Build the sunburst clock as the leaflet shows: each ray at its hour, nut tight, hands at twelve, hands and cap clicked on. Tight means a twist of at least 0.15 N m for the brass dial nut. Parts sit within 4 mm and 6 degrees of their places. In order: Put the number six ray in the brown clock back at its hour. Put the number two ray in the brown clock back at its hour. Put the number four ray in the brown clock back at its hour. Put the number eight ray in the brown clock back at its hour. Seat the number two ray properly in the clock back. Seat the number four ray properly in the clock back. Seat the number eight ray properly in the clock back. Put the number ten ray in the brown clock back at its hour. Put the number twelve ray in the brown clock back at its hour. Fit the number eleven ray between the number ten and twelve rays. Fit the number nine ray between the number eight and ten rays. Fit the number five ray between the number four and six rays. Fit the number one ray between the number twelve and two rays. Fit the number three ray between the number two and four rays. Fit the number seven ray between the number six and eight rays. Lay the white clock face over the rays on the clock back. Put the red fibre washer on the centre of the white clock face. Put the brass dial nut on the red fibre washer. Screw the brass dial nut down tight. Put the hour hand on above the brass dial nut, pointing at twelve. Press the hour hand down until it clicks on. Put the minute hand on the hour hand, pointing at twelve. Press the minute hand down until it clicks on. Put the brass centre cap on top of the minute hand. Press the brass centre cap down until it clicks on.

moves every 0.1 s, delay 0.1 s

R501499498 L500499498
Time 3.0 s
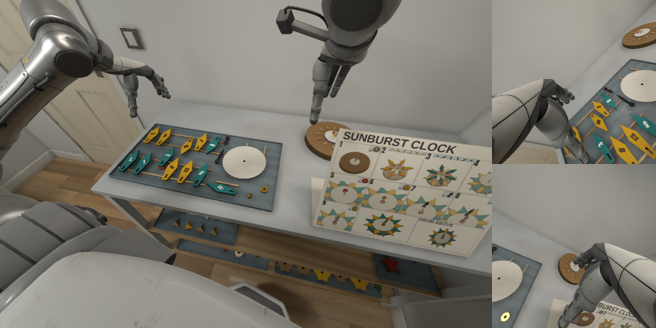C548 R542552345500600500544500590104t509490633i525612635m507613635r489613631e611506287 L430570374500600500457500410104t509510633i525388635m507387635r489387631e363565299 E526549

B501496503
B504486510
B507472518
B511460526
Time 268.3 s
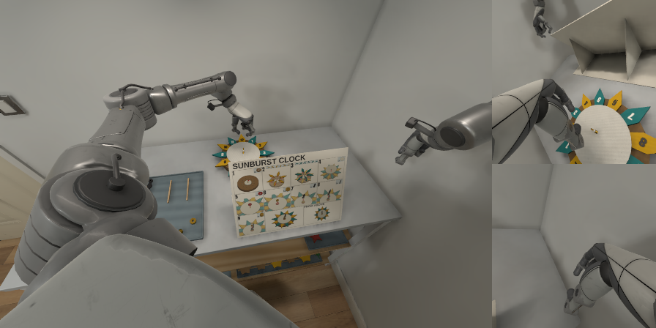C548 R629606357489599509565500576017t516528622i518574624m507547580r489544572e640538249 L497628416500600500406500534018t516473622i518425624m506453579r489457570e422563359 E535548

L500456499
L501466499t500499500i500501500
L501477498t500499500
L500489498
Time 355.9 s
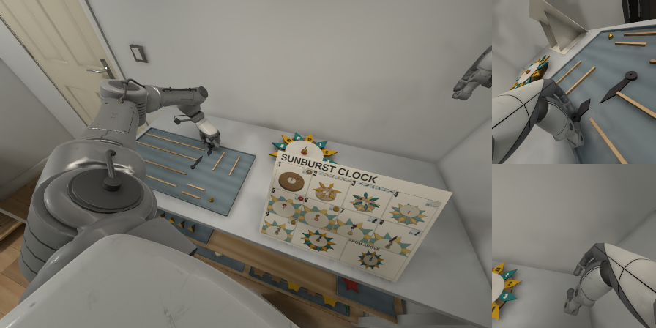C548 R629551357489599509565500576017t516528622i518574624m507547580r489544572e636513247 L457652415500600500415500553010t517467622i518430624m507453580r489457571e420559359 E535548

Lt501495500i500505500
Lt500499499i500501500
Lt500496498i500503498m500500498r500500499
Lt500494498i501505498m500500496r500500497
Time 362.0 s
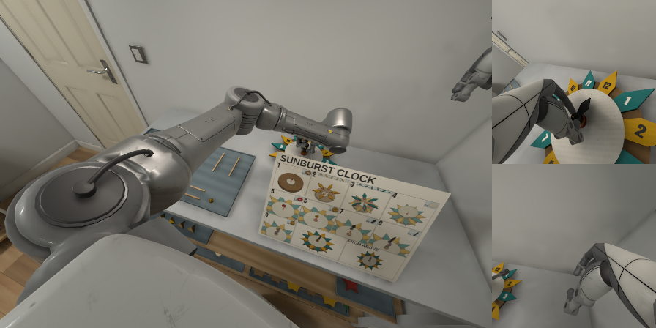C548 R629552357489599509565500576017t516528622i518574624m507547580r489544572e635513247 L567639399507600497565493424005t517464622i519434623m507452568r489453560e496564358 E535548

Lt500494498
Lt500494498
Lt500494498
Lt500494498
L499500499t500494498
L499501499t500494498
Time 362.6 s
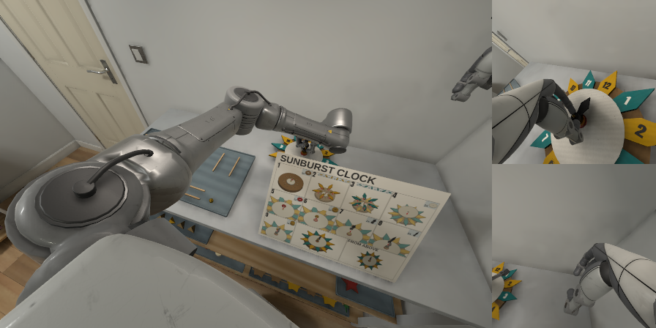C548 R629552357489599509565500576017t516528622i518574624m507547580r489544572e635513247 L567639399507600497565493424005t517464622i519434623m507452568r489453560e496564358 E535548

L498502499t500494498
Lt500494498
L499500499t500494498
Lt500494498
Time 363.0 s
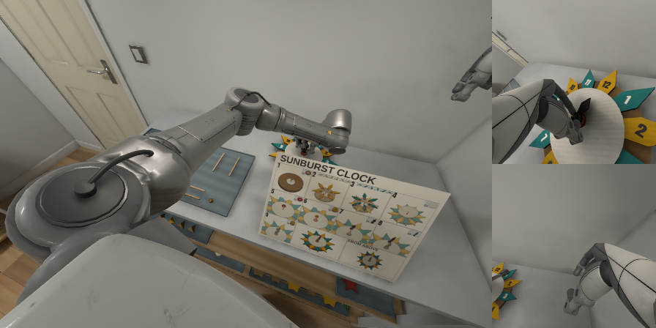C548 R629552357489599509565500576017t516528622i518574624m507547580r489544572e635513247 L567640399507600497565493424005t517464622i519434623m507452568r489453560e496564358 E535548

Lt500494498
Lt500494499
L499499499500499500500t500496499i501504499
Lt500499500i500501500
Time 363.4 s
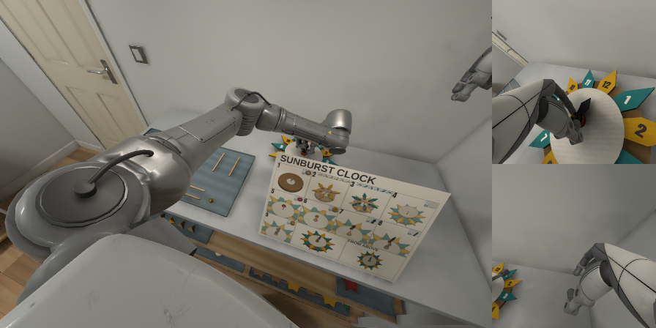C548 R629552357489599509565500576017t516528622i518574624m507547580r489544572e635513247 L567640399507600497565493424005t517464622i519434623m507452568r489453560e496564358 E535548

Lt500500499i500499500
Lt500501500
Li500499500
Lt500501500
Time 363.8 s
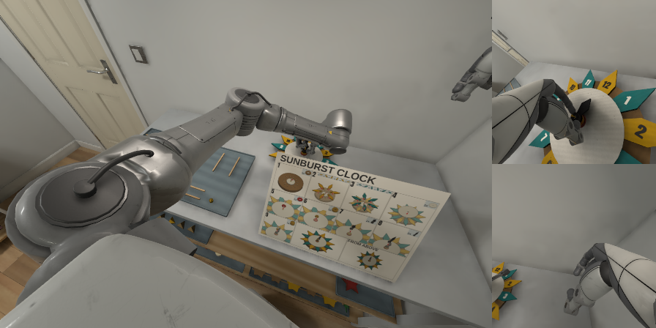C548 R629552357489599509565500576017t516528622i518574624m507547580r489544572e635513247 L567640399507600497565493425007t517465622i519432623m507452568r489453560e497564358 E535548

Lt499503500i499497500
Li499497500
L498499499t500503500m500500502r500501502
Li500500499m500501506r500502505
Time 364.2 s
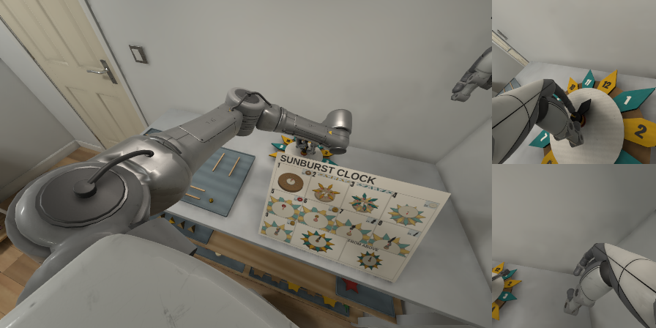C548 R629552357489599509565500576017t516528622i518574624m507547580r489544572e635513247 L567640399507600497565493425011t517467622i518430623m507452568r489453560e497565358 E535548

Li500501500m500501506r500501506
L499498499m500500507r500501506
L499496499i500500501m499500506r500501505
L499493499501500502500m499500505r500501504
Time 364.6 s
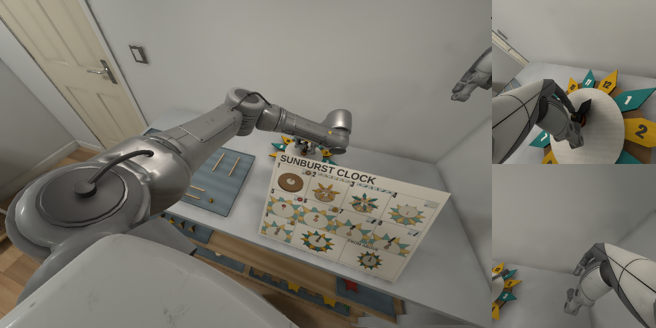C548 R629552357489599509565500576017t516528622i518574624m507547580r489544572e635513247 L567640399507600497565493425012t516469622i518430623m507453575r489455567e496564358 E535548

L499492499502500503500
L499494499502500504500
L499496499502500504500m500500501
L499498499
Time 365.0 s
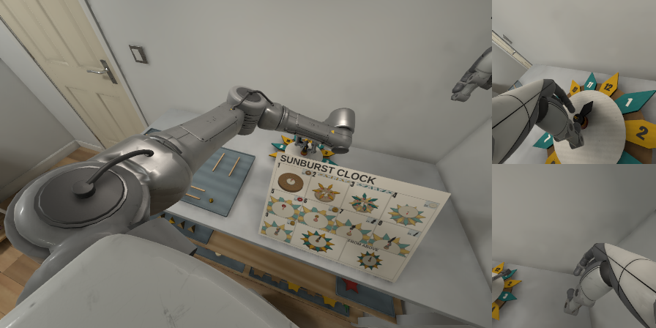C548 R629552357489599509565500576017t516528622i518574624m507547580r489544572e635513247 L567638399503600499566498425012t516469622i518429624m506453579r489456571e498563357 E535548

hold
hold
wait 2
Lt500498500i500502500
Lt501495500i501506500
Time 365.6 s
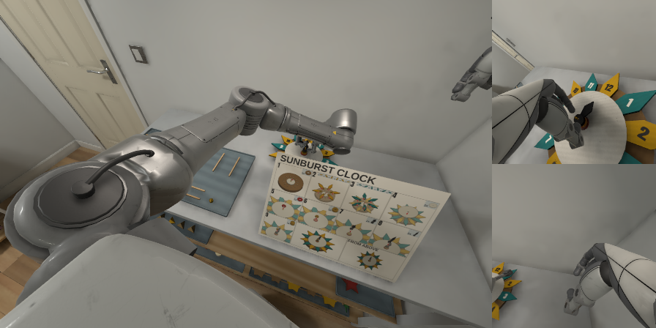C548 R629552357489599509565500576017t516528622i518574624m507547580r489544572e635513247 L567638399501600500565499424012t516469622i518429624m506453580r489456571e499563357 E535548

Lt501495500
Lt501495500i500506500
Lt500497499i500503498
Lt501487496i502513494m500500498r500500498
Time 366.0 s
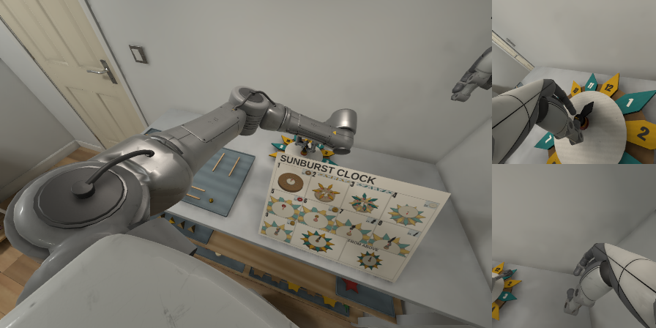C548 R629552357489599509565500576017t516528622i518574624m507547580r489544572e635513247 L567638399501600500565500424003t517463622i519436624m506453580r489456571e499563357 E535548

Lt500498500i500502500m500500501r500500501
Lt500493498i501507498m500500499r500500499
Lt501491496i502509495m500500497r500500497
L498501500500500501500t500493497i501507496
